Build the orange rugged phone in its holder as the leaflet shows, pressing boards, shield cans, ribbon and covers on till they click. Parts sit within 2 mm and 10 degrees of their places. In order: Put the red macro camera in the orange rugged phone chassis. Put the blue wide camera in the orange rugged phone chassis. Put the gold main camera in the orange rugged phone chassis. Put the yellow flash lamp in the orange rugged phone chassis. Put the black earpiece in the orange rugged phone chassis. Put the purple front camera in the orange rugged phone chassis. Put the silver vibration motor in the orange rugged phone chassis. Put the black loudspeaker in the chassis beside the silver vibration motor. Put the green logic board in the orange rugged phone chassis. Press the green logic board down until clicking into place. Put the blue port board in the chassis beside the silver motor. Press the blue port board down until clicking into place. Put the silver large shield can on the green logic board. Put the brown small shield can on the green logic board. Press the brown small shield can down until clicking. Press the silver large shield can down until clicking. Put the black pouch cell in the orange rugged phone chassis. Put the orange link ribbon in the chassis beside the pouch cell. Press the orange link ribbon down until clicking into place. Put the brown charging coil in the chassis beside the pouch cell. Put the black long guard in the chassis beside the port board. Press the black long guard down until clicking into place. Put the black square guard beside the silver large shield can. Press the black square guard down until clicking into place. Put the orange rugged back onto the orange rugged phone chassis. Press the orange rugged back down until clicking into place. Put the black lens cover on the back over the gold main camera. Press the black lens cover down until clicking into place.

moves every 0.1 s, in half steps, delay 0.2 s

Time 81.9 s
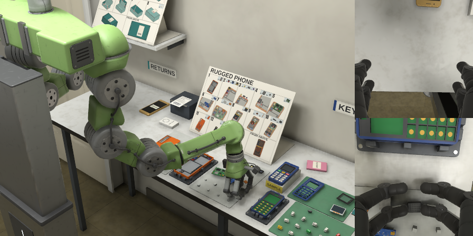C530 R553766569514599490442500419015t518485631i518516631m482516631r482484631e476703539 L423728704500600500576500435126t518574647i518426647m482426647r482574647e396676633

Rt500499499i500499499m500497498r500503498
Rt500500498i500497498m500493497r500507497
Rt500502497i500494496m500490495r500510495
hold
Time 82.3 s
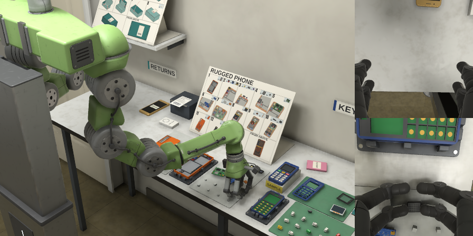C530 R553766569514599490442500419009t518487630i518512630m482516631r482484631e476703539 L423728704500600500576500435126t518574647i518426647m482426647r482574647e396676633

hold
hold
hold
hold
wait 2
